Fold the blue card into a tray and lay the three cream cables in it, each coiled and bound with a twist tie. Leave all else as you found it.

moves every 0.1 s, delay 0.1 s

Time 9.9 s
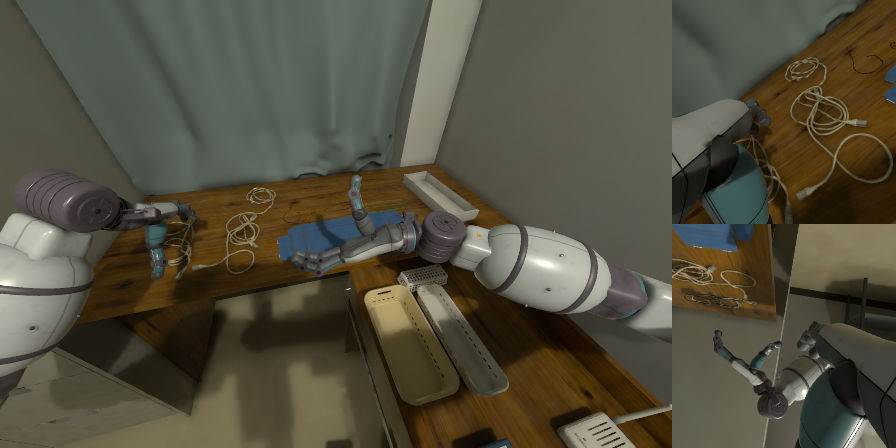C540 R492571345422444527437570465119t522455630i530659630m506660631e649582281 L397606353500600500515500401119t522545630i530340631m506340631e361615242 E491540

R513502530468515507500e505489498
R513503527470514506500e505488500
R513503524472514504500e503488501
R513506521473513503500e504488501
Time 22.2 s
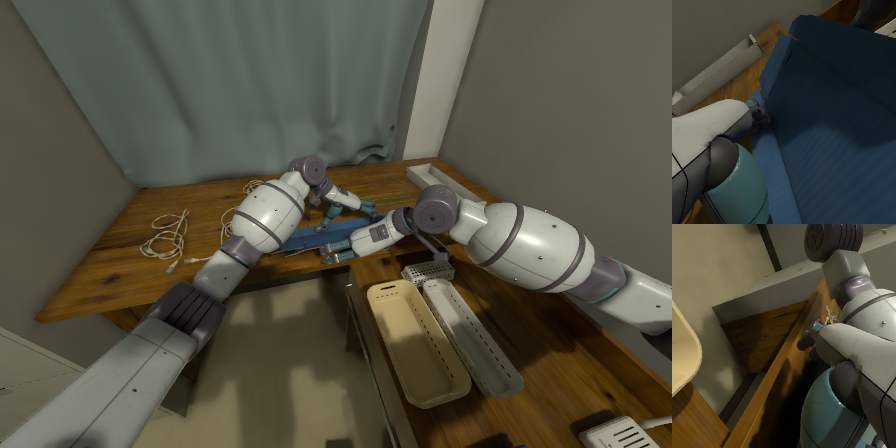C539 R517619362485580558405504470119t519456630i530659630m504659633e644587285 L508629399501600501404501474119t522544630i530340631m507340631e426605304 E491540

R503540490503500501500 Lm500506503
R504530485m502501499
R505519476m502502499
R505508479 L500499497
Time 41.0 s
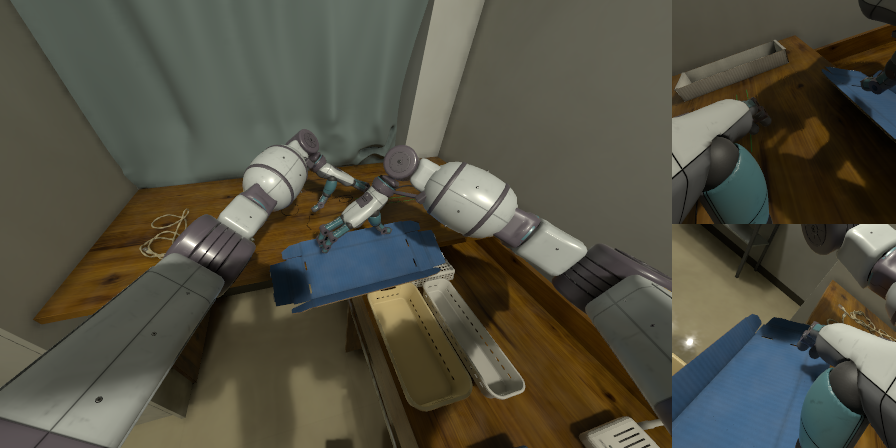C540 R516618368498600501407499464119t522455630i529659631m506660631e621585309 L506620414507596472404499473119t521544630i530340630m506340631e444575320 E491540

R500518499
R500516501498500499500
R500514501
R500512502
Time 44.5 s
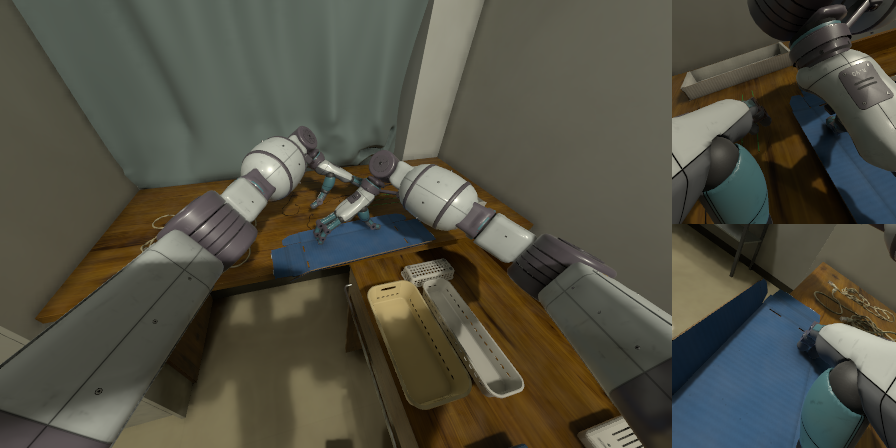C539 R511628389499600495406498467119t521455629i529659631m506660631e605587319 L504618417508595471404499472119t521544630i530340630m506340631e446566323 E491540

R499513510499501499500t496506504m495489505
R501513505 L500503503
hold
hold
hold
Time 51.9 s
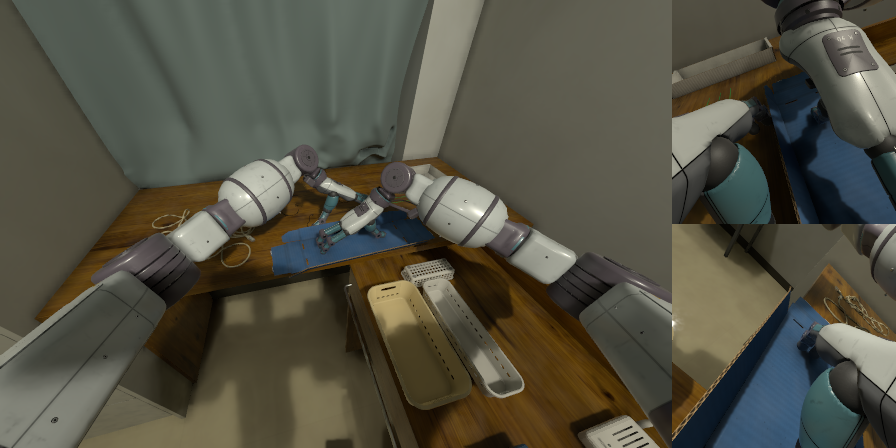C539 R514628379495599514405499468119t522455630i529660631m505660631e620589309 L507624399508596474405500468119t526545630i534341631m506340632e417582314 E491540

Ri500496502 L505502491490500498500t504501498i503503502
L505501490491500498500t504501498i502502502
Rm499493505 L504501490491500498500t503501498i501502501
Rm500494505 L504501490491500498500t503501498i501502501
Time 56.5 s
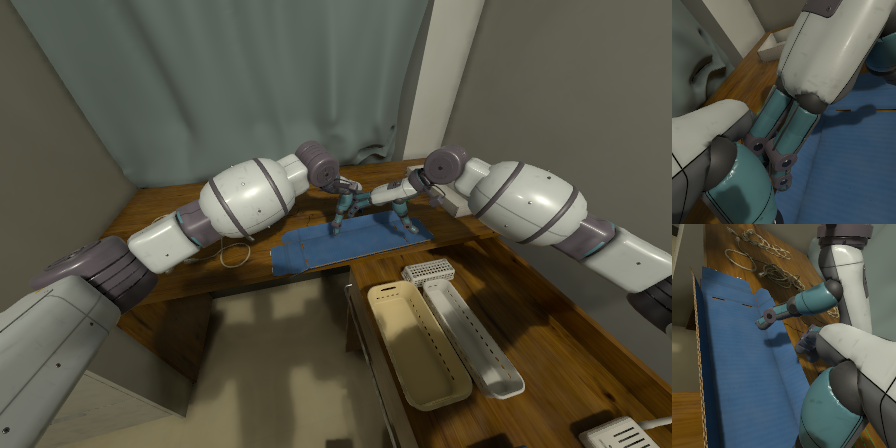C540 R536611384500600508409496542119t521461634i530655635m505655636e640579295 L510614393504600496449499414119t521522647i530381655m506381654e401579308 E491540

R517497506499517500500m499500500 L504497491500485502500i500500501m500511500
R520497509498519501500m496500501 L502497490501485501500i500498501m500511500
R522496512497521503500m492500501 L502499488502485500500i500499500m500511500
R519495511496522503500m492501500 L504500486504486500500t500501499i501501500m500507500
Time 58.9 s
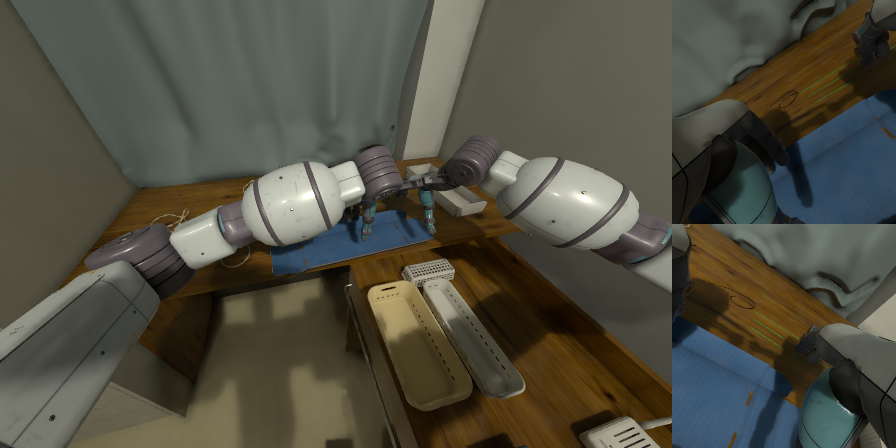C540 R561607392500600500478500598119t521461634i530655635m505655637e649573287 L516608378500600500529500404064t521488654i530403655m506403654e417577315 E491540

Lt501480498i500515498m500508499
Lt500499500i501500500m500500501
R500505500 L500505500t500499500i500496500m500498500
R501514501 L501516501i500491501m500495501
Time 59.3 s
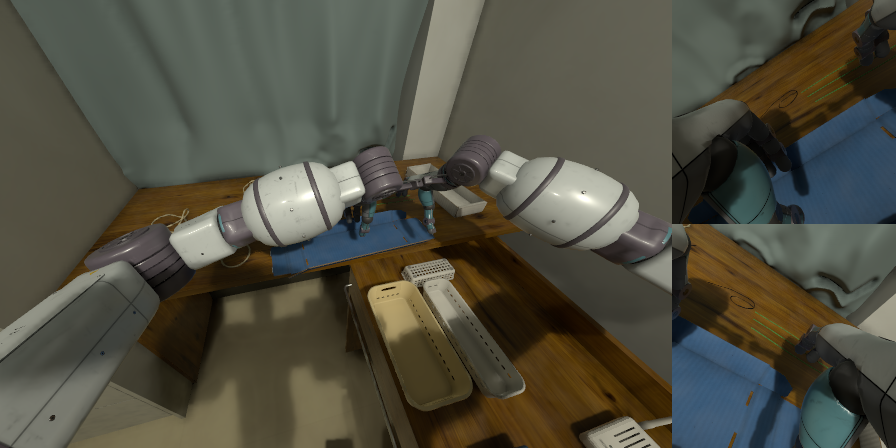C540 R561607392500600500478500598119t521461634i530655635m505655637e649573287 L516608378500600500529500404043t522475653i530413654m506408654e417577315 E491540

R502523501 L501525501t500502500m500498500
R502526501 L501528501
R502525501 L501528501e499511495
R502524501 L501527501e499509496
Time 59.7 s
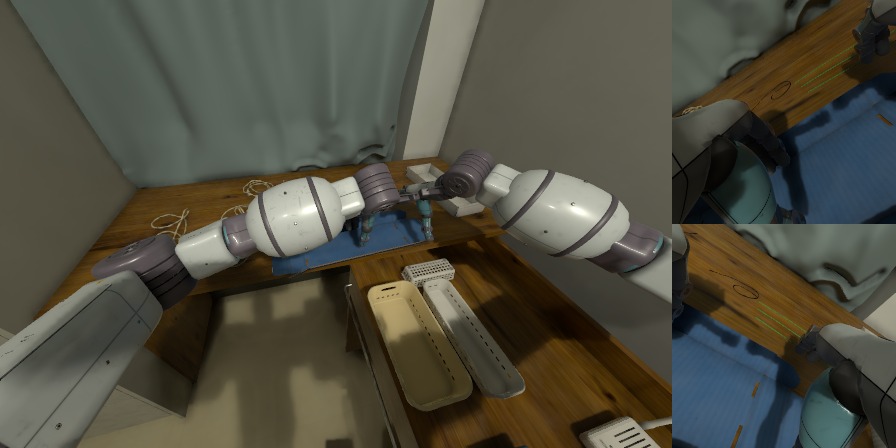C540 R562616392500600500478500597119t521461634i530655635m505655637e649575285 L516618379500600500529500404056t522480653i530404655m506404655e417581313 E491540

R502518501t500503504i500496503m500496503 L500521501
Rt500507507i500493506m500493506 L500511500
R500501501500501500500t500506506i500490508m500490508
R500500502t500500499i500489509m500489509
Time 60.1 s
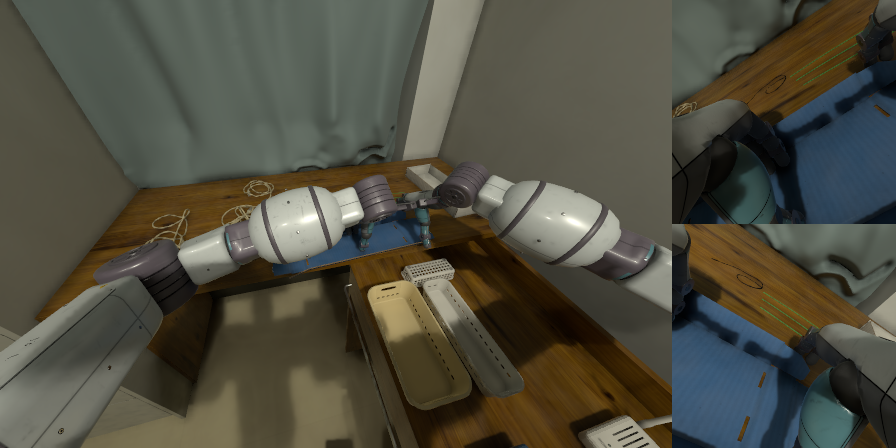C539 R563622393500600500478500597119t521461636i530652638m505652639e649578285 L516623380501600500528500404056t521480653i530404654m506404654e417584313 E491540

R500500503500502500500i500501499m500489508
R500500502m500488508
R500499501m500488507
R500498501500501500500m500488505 Li501500500
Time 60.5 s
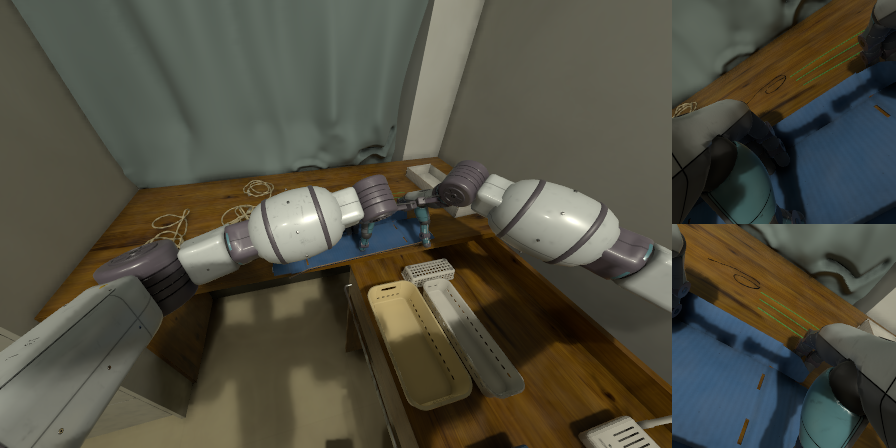C539 R563621393500600500480500598119t521461635i530649640m505637651e648578285 L517623379501600500528500404056t521480653i530404654m506404654e417584313 E491540

R501498502t500505503i500496502m500500499
R500499502500501500500t500515509i500488506m500498498
R501499502500501500500t501524513i500481508m500495499
R500499501500501500500t501523511i500483506m500491500
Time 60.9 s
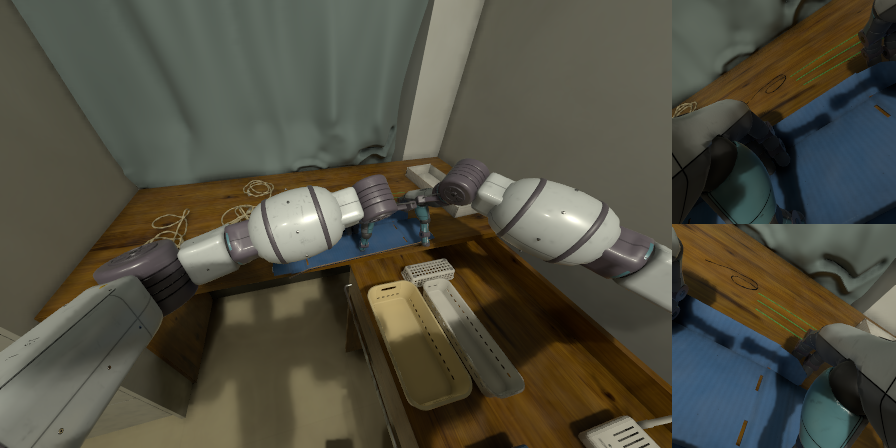C539 R563620393500600500481500598119t521468641i530643643m506632652e648577285 L516623380501600500529500404056t521480653i530404654m506404654e417584313 E491540

Rt501518508i500485506m500491502 Lt500500501
R500503502500501501500t501521507i499484507m500489503 Li500500501m500500501
R500502502t501520504i500485506m500490502
Rt500521503i500485506m500490501
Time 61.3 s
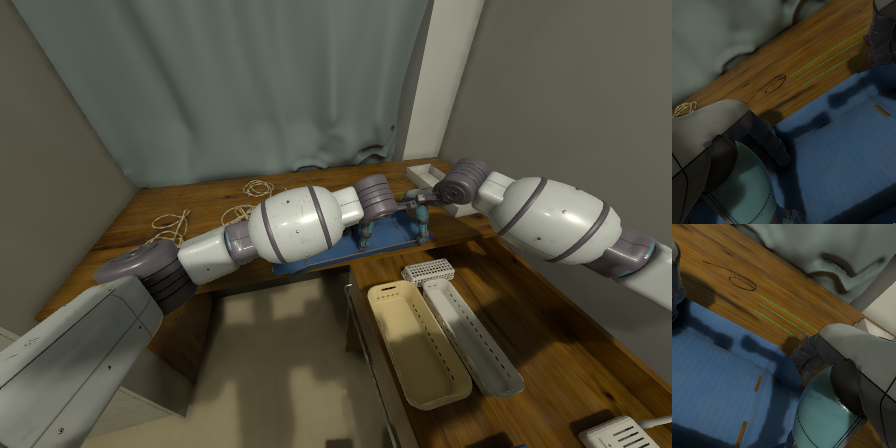C539 R563619393499600500482500598111t521491651i529625651m506619655e648577285 L516623379501600500529500404056t521480654i530404655m506404654e417584313 E491540

R500502501500500501500t500527505i500478507m500484499
Rt501527504i500480505m500481498 Li500499500
R500502502499500501500t502530499i500475499m500479497
R500501502m500487498
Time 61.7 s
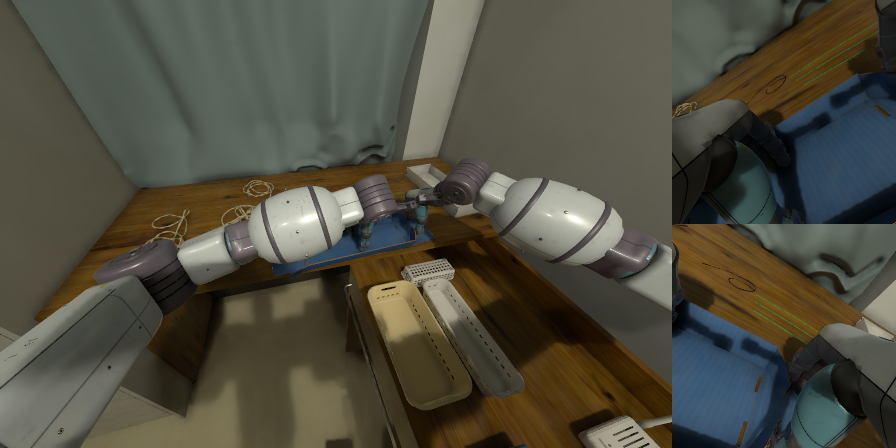C539 R563619393498600500482500598068t521516656i529606658m506603654e649577285 L516622380501600500529500404055t521480654i530404655m506404655e417584313 E491540

R500501502500500501500
R500501501500500501500t502522492i500479494m500489499 Lt500500499
Rt501512495i500485496m500493500 L500511500
R500500501499500501500t500501499i501494499m500497501
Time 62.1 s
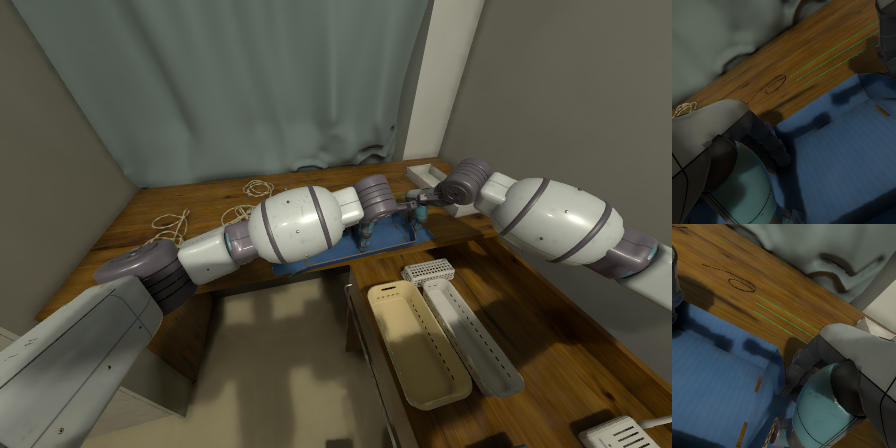C539 R563619393496600500482500598028t522539652i529587654m506588652e649577285 L516623379501600500529500404056t521480654i530404655m506404655e417584313 E491540

R500501502t499485503i501508502m500504502 Li500499500
R500501502500500501500t499482504i501511503m500506502
R500502502500500501500
Li500498500m500499500
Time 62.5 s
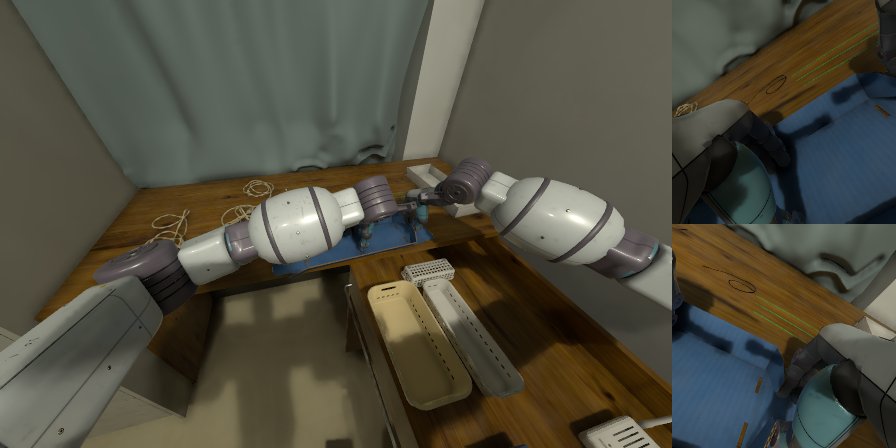C539 R562619393495600499482500598033t522533652i530585654m506588654e649577285 L516623380500600501529501404056t521481653i530404655m506404654e417584313 E491540

R499501501499500502500i500502500 Lt500500501
R498501501499500503500t500498500
R495501500498500505500 Lt501500501
R490501498497500508500t500498500i500501500
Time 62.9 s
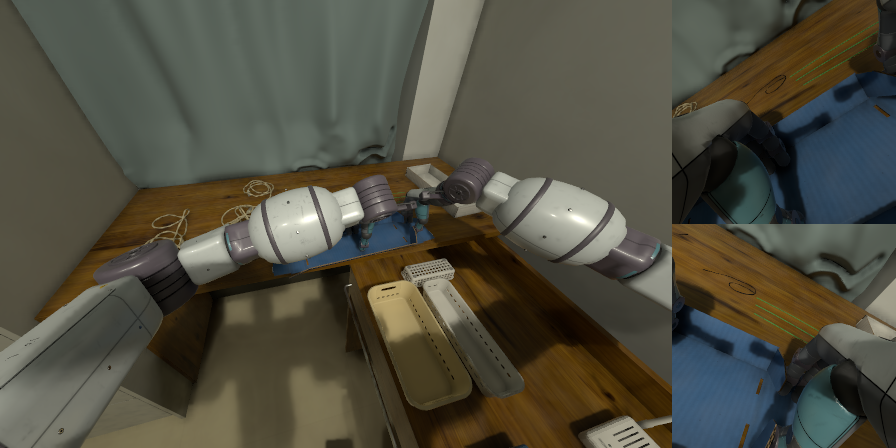C539 R562619393492600498483501598039t521529652i530588654m506589654e649577284 L517623379501600500529500404056t521480653i530404655m506403654e417584313 E491540

R486501497497500511500t500496501i500503501m500503501e501500498
R484501497497500512500t500487502i500513501m500512501
R486501497497500510500t500477501i500523500m500522500
R490502498497500507500t501476500i500524500m500522500
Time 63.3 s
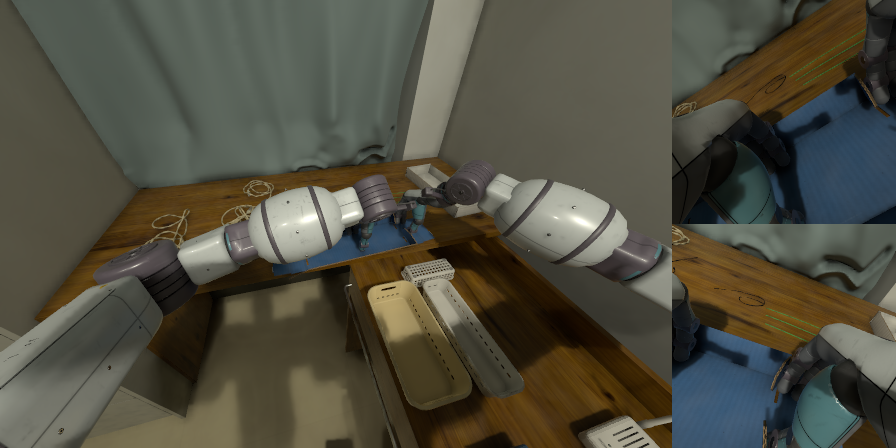C539 R556619391479598494482502598047t521525653i530591655m506593655e649578283 L517623379501600500528500404056t521480653i530404654m506403654e417584313 E491540

R493501500498500505500t501478499i500520499
R496501500498500504500t501484498i500514498
R497502500499500503500t501489498i500509498 Lm501500501
R497502501499500503500
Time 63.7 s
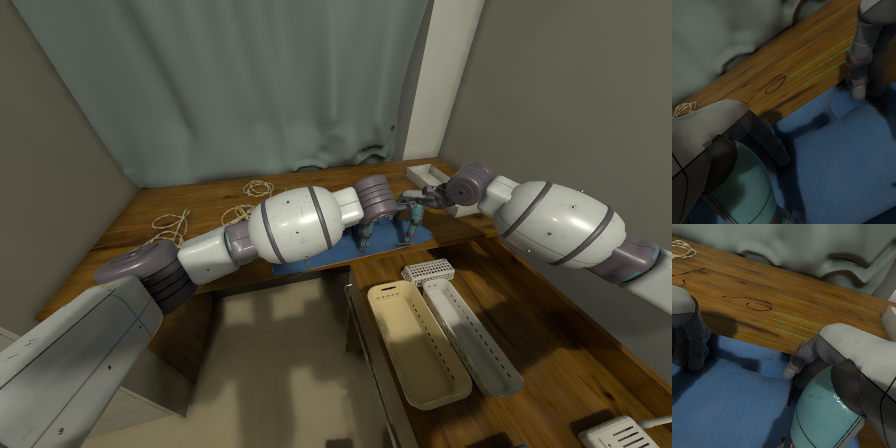C539 R553618390471595491482503598095t521500653i530616655m506614655e649579283 L517623379501600500528500404056t521480653i530404654m506403654e417584313 E491540

R497502501
R497502501499500502500t501499500i501501500
R497502500499501502500t501501501i501499501 Li499499500m500500501
R497503500499501503500t501502501i501498501
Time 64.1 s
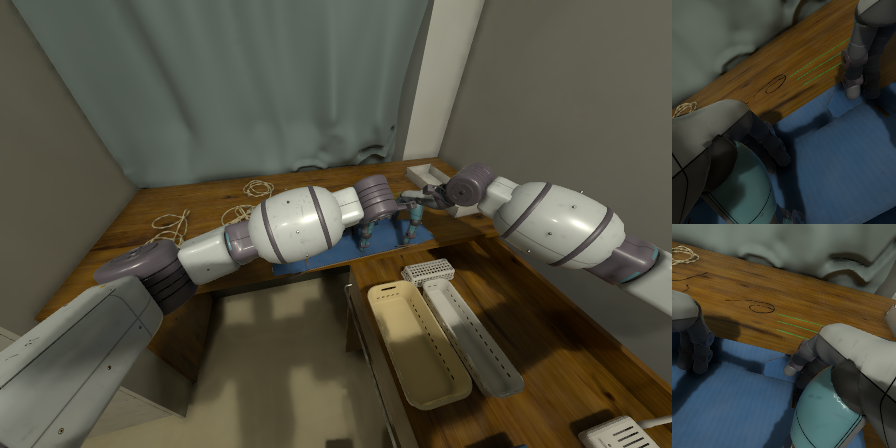C539 R551618390468594490482504598102t521495652i529620653m506615655e649580283 L516623379501600500528500404056t521480653i530404655m506404654e417584313 E491540

R497503500t500502501i500497501
R497502500499500502500t500507501i500495501m500499500
R496502500499500503500t500514501i499491501m500496499 Lt501501500
R497502501t500521501i499487501m500494499
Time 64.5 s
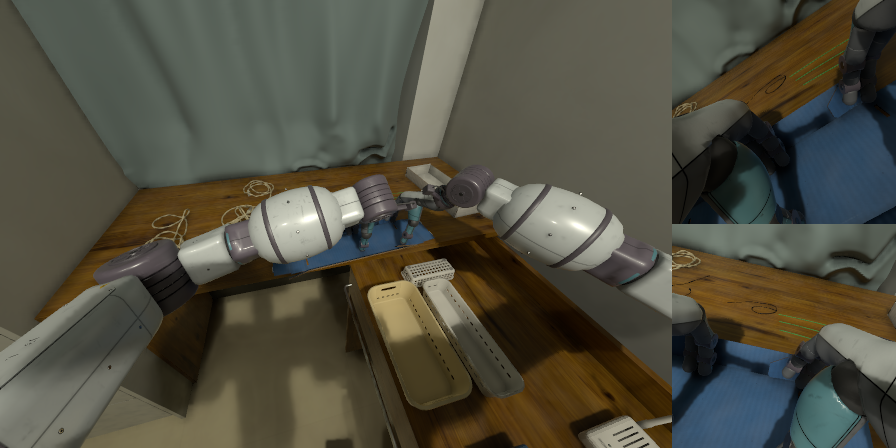C539 R549619389464593489482504598095t522500653i530616655m506614655e649580283 L516623380500600500528500404056t521480653i529403654m506404654e417584313 E491540

R497502501500500502500t500519500i500488500
R497501501499500502500t500507500i500495500m500499500
R498501501499500502500t500496500i500503500m500502501 Li501500501
R499501501t500490500i500506500m500503501
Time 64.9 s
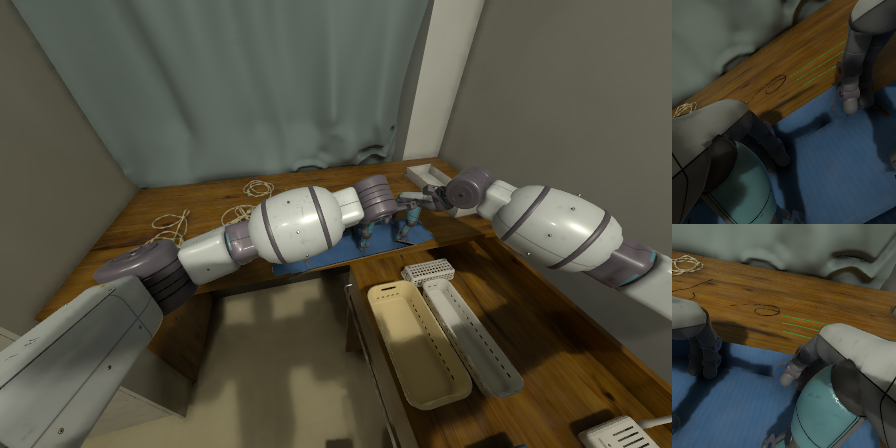C539 R548619389461592489482505598067t522519654i530604655m506609654e649581282 L516623380500600500528500404056t521480653i529404654m506404654e417584313 E491540

Rt500490500i500507500m500503500
Rt500491500m500503500 Li501499500
Rt500493500i500504500
Ri500503499
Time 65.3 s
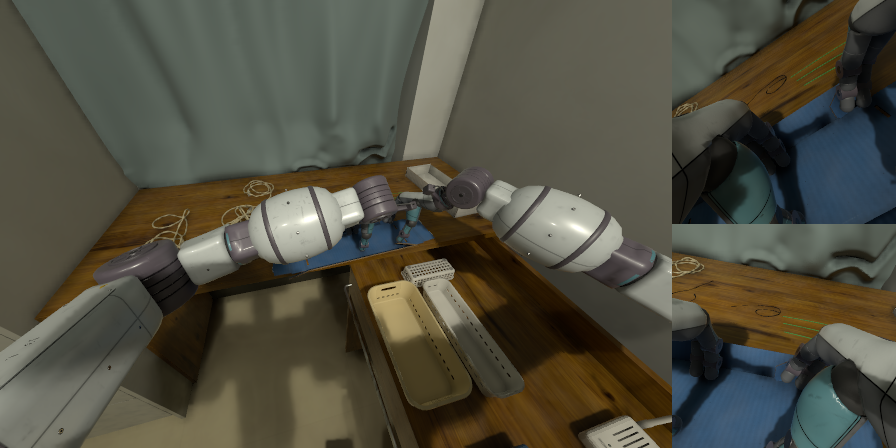C539 R548618388461591489482504598084t522508654i529610655m506613655e649581282 L516623380500600501529501404056t522481653i530404655m506404655e417584313 E491540

R500502502t500496499i500503499 Lt500500501
R501503503
Ri500502500m500501500
R501503503t500498500
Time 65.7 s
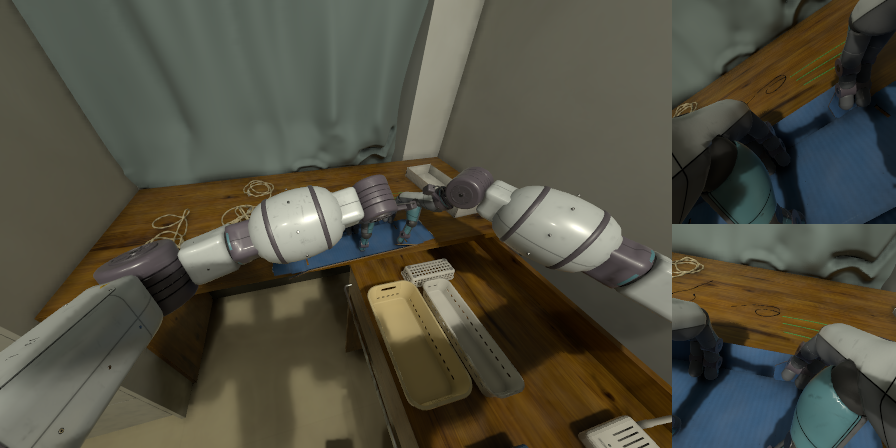C539 R548619389461591489482504598089t522504654i530613655m506614655e649581282 L516623380500600500529500404056t521480653i530404655m506404655e417584313 E491540

hold
R500502502i500501500 Lm499499500
Li500500499
hold
Rt500498500i500501500m500502500 Lt501501500i499501500
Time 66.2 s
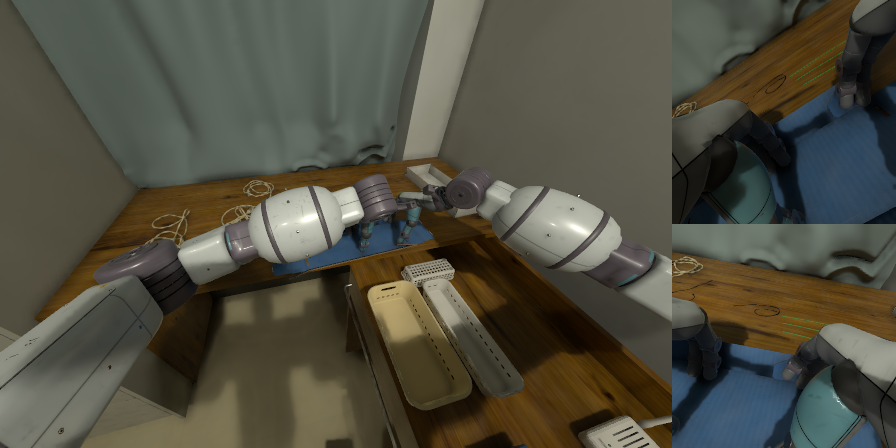C539 R548619389461591489482504598091t522503654i530614655m506614655e649581282 L517623380501600500528500404056t521480654i530403655m506404654e417584313 E491540

Rt500496500i500503500m500504500
Rt500495500i500504500m500505500 Lm500499501
Ri500504500 Lt501501500
Rt500497500m500504500 Lm501499501
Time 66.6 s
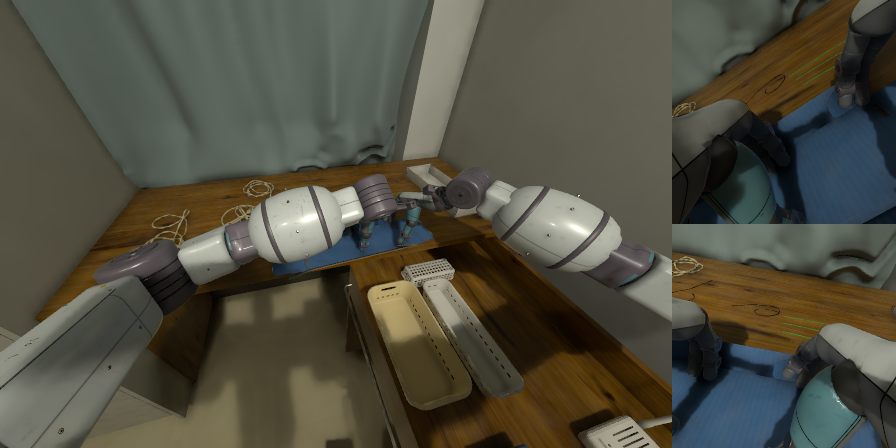C539 R548619389461591489482504598094t522501654i530615655m506615655e649581282 L517623380501600500528500404056t521480653i530404654m505404654e417584313 E491540

Rt500497499m500504499
Ri500502499 Lt501501500
Rm500501499 Lt501501500
R503495502501500496500t500502500i500498500m500496500
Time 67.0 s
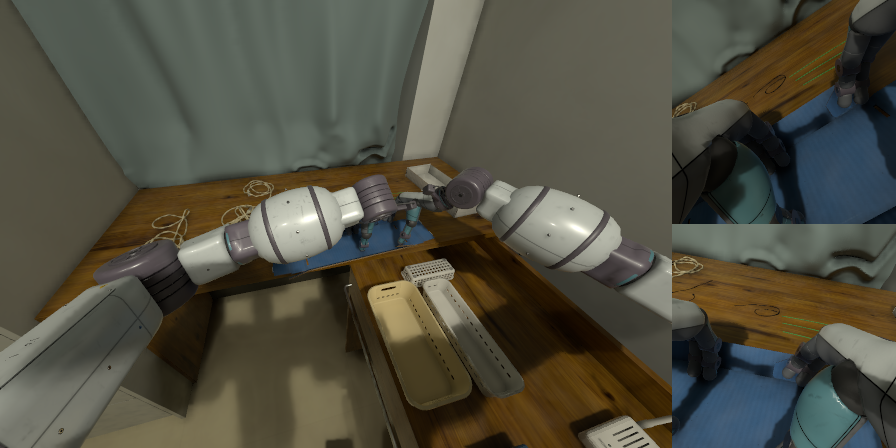C539 R548619389461591489482504598099t522499654i530617655m506618655e649581282 L517623380501600500528500404056t521480653i530404655m506404654e417584313 E491540

R506486504502500491500t500506500i500494500m500493500
R512479506504500487500t500510500i500490500m500489500 L500509500i500499500
R519479507504499485500t499511500i500489500m500489500 L500507500t501501500m501498501
R527483509504499485500t499511500i500489500m500489500 L501498501t501506500i500494500m501494501
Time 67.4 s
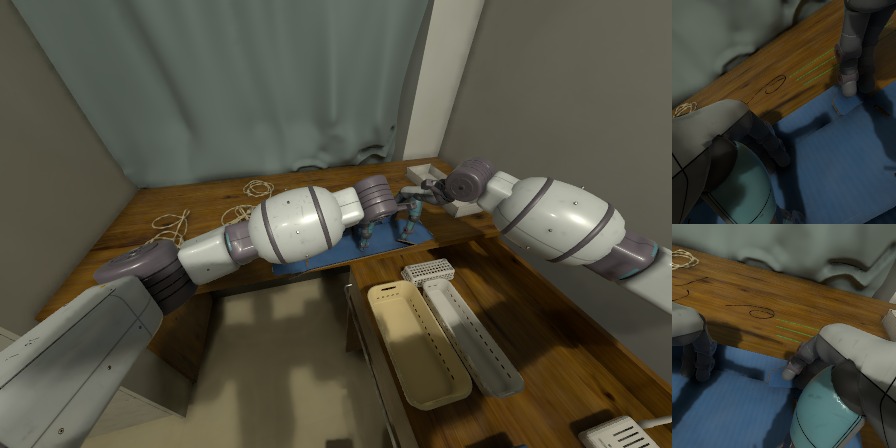C539 R551614390471595492483503598088t522503653i530612655m506612654e648579284 L517623379501600500528500404056t521480653i530404655m506404654e417584313 E491540

R533487511504500485500t500511500i500489500m500489500 L503485501t501503500i500497500m501496500
R533492511504500486500t500511500i500489500m500489500e506485499 L505473502t500504500i500495500m500494500
R530495509504500488500t500510500i500489500m500488500 L505468501t500505500i500495500m499495499
R521498506503500492500t500509500i500494500m500490500 L503477500t499508500i500492500m499493500
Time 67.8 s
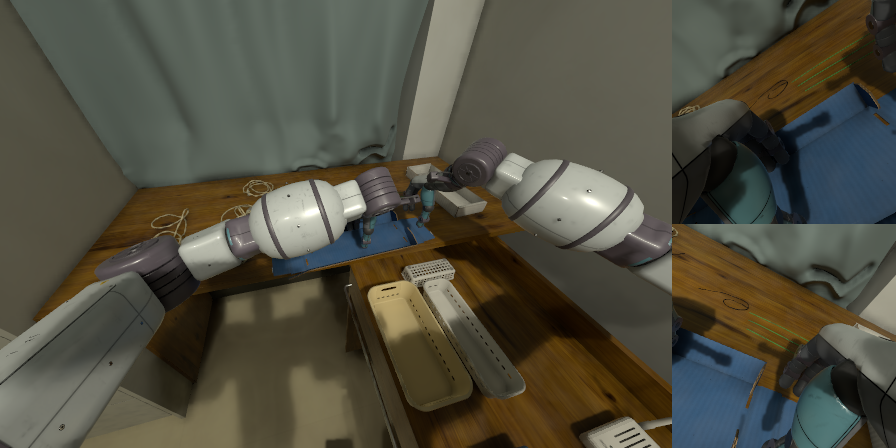C540 R564608394492600498483501598061t521516653i529598655m506598654e650573284 L517617379500600500529500404064t522484653i530400654m507399655e418581313 E491540

R512500504501500496500t500508500i500495500m500496500 L502487500t499510500i500491500m499492500e502491504
R504501502500500498500t501500500 Lt500511500i500490500m500490500
R501501501t501513498i500488498m500495499 Lt500511500i500489500m500489500
Rt500499500i500498500m500499500 Lt500511500i500489500m500489500
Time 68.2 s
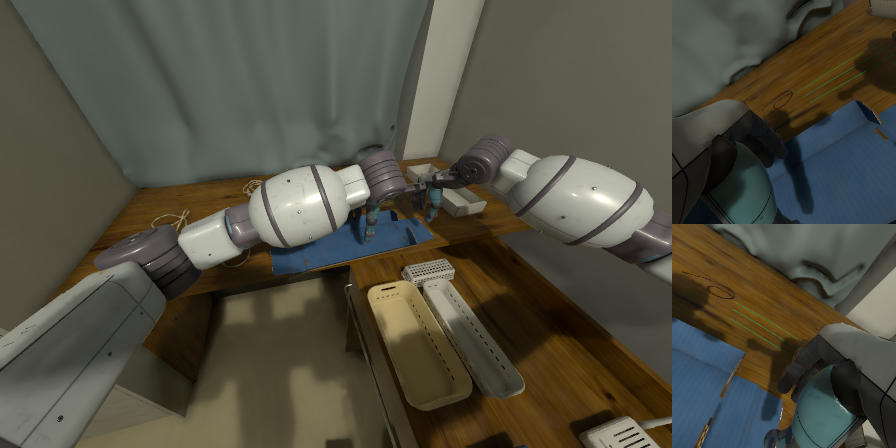C539 R571607396499600500483500599044t521526653i529590655m506590654e651571284 L518610380500600500529500404084t521494653i530390655m506390655e419578315 E491540

Rt500501500i500499500 Lt500511500i500489500m500489500
Rt499497501i500504501 Lt500511499i500490500m500489500
L500500500t500511498i500490498m500489499
Lt500511496i500490496m500489497
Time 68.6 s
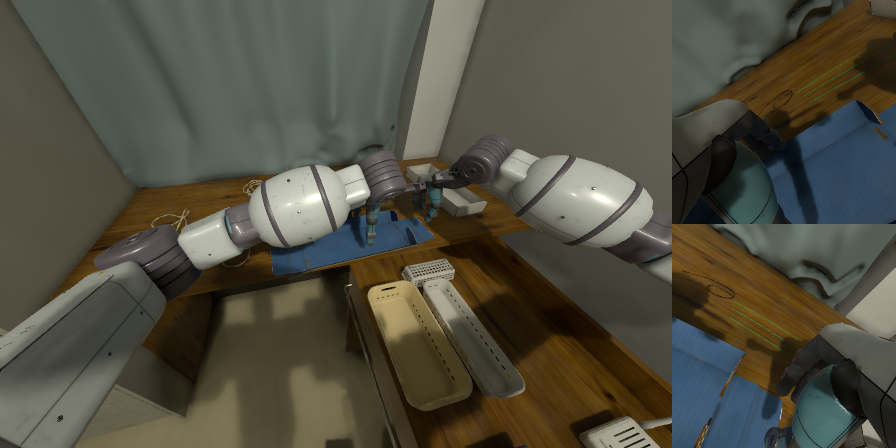C539 R571607396500600500483500599040t522527653i529587654m506588654e651571284 L518610380500600500529500404113t521509653i530375655m506375655e419578315 E491540

Lt500511495i500489495m500489495
Lt500512493i500489493m500489493
Lt499511492i500488492m500489492
Lt496511493i500488491m500488491
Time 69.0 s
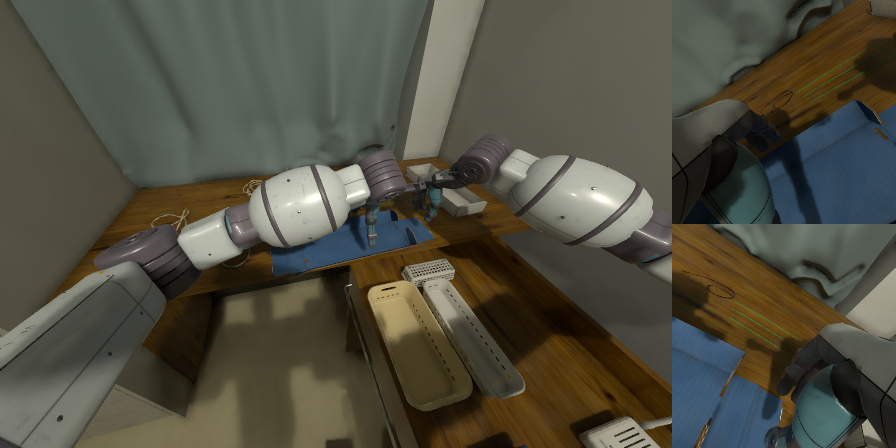C540 R571607396500600500483500599040t521528653i529588655m506588654e651571284 L518610380500600500529500404119t521520649i530364650m505364651e419578315 E491540

Lt500512492i500488491m500488491
Lt502510491i500489490m500488490
Lt502511490i500490491m500490491
Lt501506493i500493493
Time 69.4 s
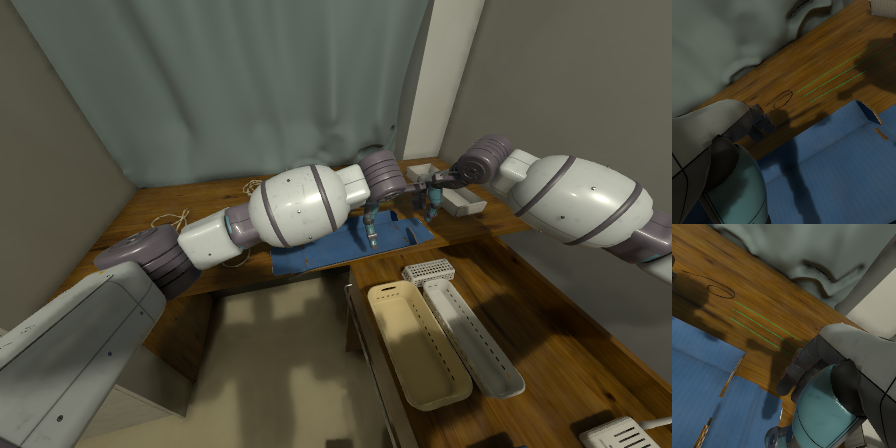C540 R571607396500600500483500599040t521528653i529588655m506588654e651571284 L518610380500600500529500404119t520535639i530350640m505349640e419578315 E491540

hold
hold
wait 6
R500499499
hold
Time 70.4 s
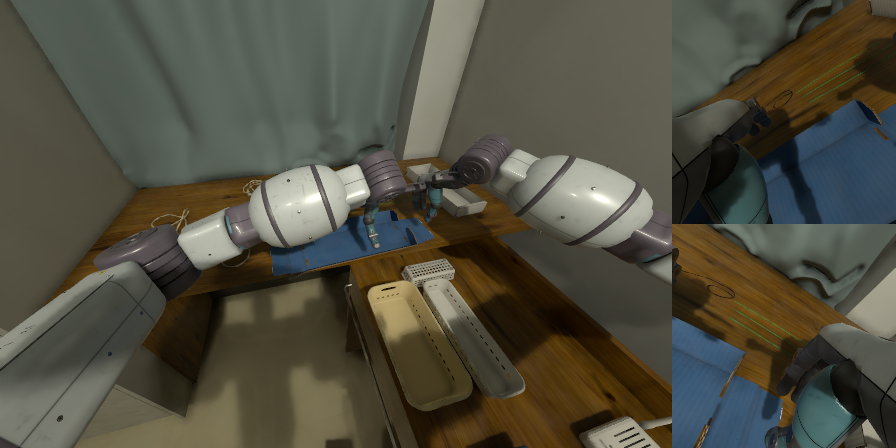C540 R571607396500600500483500599040t521528653i529588655m506588654e651571284 L518610380500600500529500404119t521543631i530341631m505341633e419578315 E491540

R500499499
hold
hold
L500502500
L501509497504500501500t500502499i500499499m501499499
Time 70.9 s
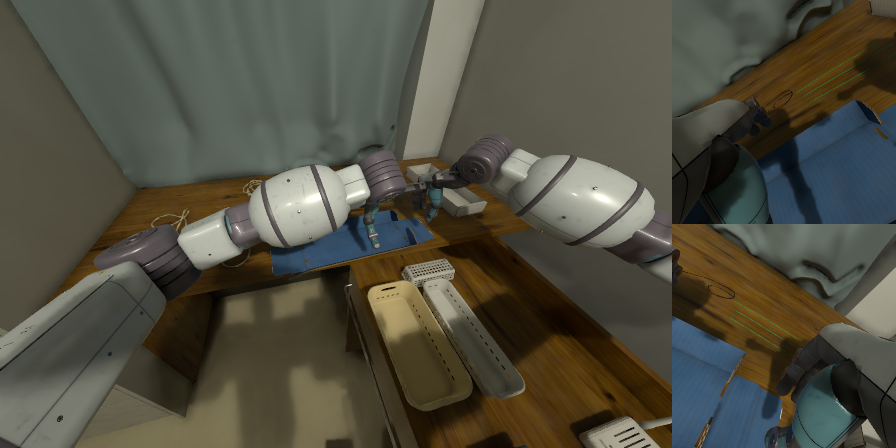C540 R571607395500600500483500599040t521528653i529588655m506588654e651571284 L518610380500600500529500404119t521543631i530341631m505341633e419578315 E491540

L501518494509500503500
L501523494509500503500
L501522497507500502500
L500519502505500501500e498506497
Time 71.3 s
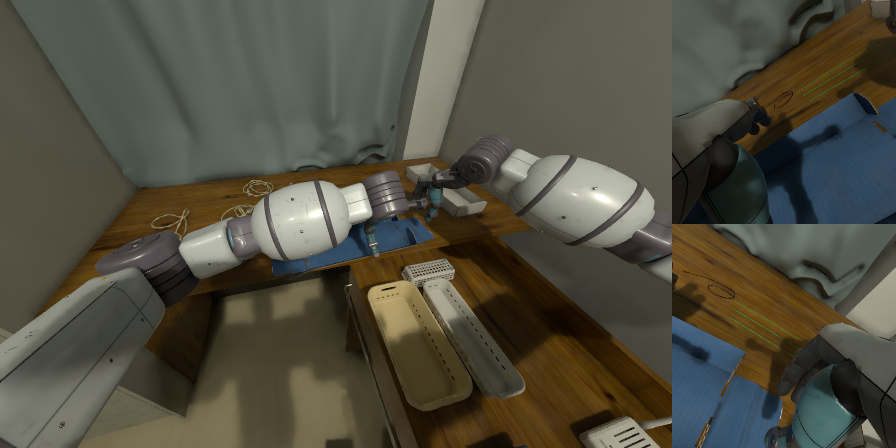C540 R571607395500600500483500599040t521528653i529588655m506588654e651571284 L519615378498600508528508404119t521544630i530340630m506340632e418581314 E491540

L499516505504500501500
L497512508
L496511509499500500500
L497513509494500499500t500499500
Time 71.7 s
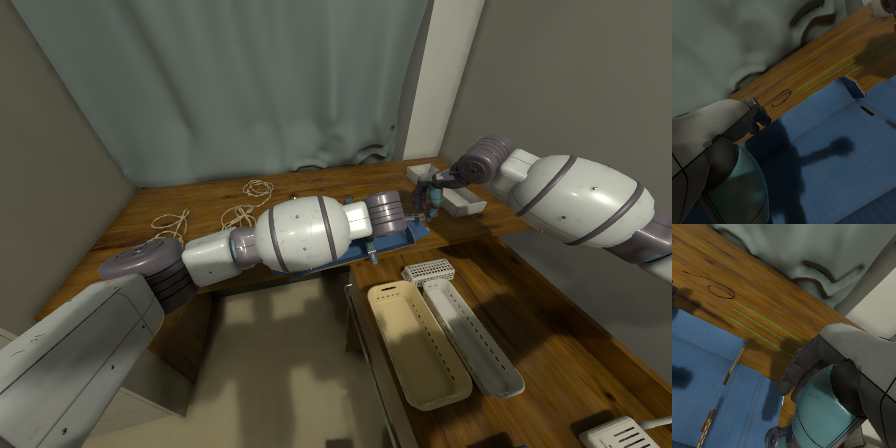C539 R571607395500600500483500599040t521528653i529588655m506588654e651571284 L518622380496599515528515405119t521545630i530340630m506339631e418583313 E491540

L498514506491500497500m499501500
L500513500491500497500
L501513495492500498500i500505504m500505503
L502511495494500499500i499508506m500508505
